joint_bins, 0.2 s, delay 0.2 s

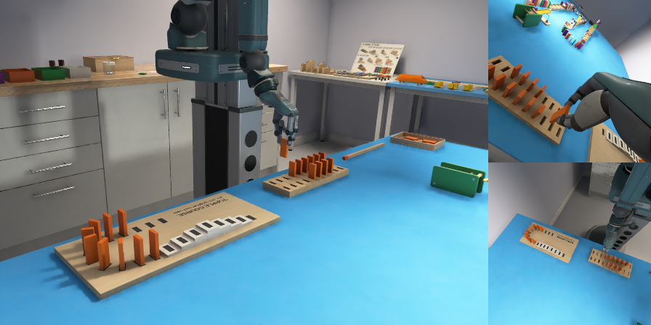R joints -89 40 139 -37 1, 50 408 130, -1 2 -100, 2 100 2, 7, tips 15 32 125, 15 65 126, 7 43 69. Torso joints 722. Base. Camera 927 1127 433, -67 -67 -31, -71 70 2

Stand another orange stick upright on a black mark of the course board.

128 128 128 128 128 0 128 128 128 128 128 128 128 128 128 128 128 128 128
